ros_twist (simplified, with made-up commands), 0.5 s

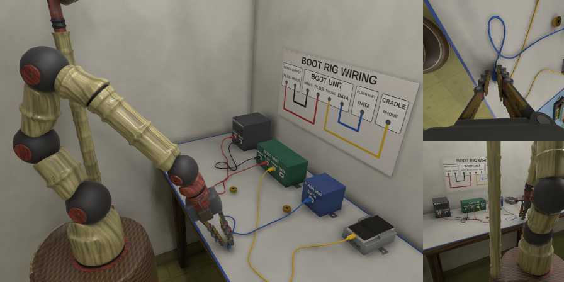R 439 -38 853, 40 5 -92, 91 10 40, 17. Base. Camera 413 -717 1529, -1 89 -45, 100 0 -2

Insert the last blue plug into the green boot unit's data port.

twist: {linear: {x: 0.004, y: 0.001, z: -0.009}, angular: {x: 0.00, y: 0.01, z: 0.00}}
gripper: {position: 0.017}
cmd_vel: {linear: {x: 0.000, y: 0.000}, angular: {z: 0.000}}
